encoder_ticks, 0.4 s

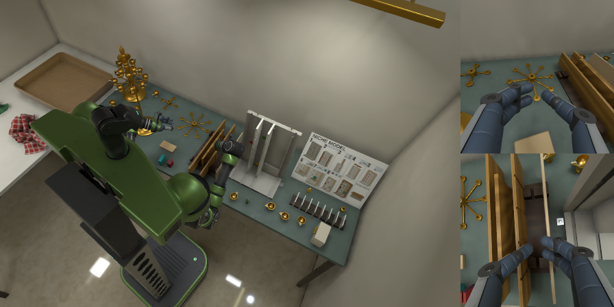R joints -14 13 105 44 -90 99, 571 -3 943, 33 17 -93, 17 -98 -11, 13, tips 0 -15 145, 12 14 146, -12 15 146. L joints 40 -5 116 70 -100 41, 519 337 972, 85 -13 -52, -14 -99 2, 13, tips 0 15 146, 12 -14 146, -12 -14 146. Torso joints 633. Base. Camera -175 -521 2276, 47 30 -83, 61 -79 6
1883,2194,3239,2551,1022,3177,13,0,-15,145,12,14,146,-12,15,146,2501,1989,3372,2844,906,2514,13,0,15,146,12,-14,146,-12,-14,146,633,0,0,2048

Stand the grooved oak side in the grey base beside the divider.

1838,2337,2969,2597,977,3277,13,0,-15,146,12,14,147,-12,14,147,2502,1988,3374,2845,905,2514,13,0,15,146,12,-15,146,-12,-15,146,633,0,0,2048
